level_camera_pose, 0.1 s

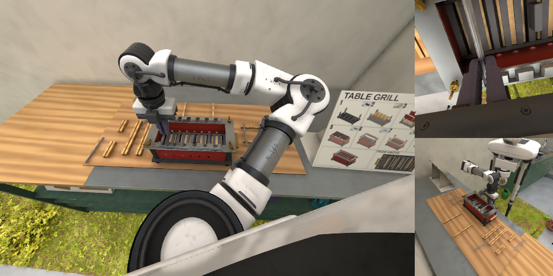R -149 366 313, 0 100 0, 100 0 -5, 7. Base. Head -16 53. Camera 535, 0 80 60, 100 0 0
R463592328500600500600500495007 B500500500 E500500

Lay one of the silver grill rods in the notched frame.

R463592328500600500600500495000 E501500
